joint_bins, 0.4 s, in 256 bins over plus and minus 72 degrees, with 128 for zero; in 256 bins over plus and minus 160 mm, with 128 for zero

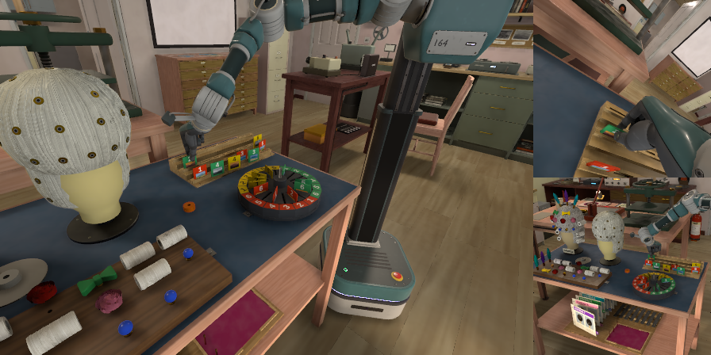R joints 34 82 -74 67 -120 75 -47, 257 -712 68, -7 -8 -99, -69 -72 11, 0, tips 15 40 125, 16 55 126, 6 43 74, -10 41 66, -22 39 60. Torso joints 742. Base. Camera 943 -396 414, -86 -9 -50, -13 99 4

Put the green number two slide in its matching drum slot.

129 135 130 140 128 134 130 0 129 135 125 130 122 125 128 128 125 128 128 125 129 128 126 128 128 128 128
